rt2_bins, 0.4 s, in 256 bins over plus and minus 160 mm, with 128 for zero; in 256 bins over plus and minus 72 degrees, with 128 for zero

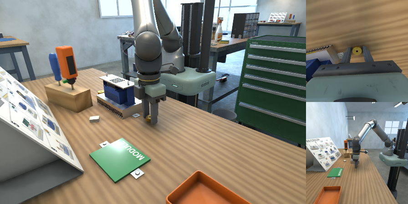R 520 338 16, 0 0 -100, 17 99 0, 36. Base. Camera 874 744 321, -61 -67 -42, -73 68 -2

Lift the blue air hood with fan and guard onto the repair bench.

0 128 128 146 128 128 127 171 128 128 128
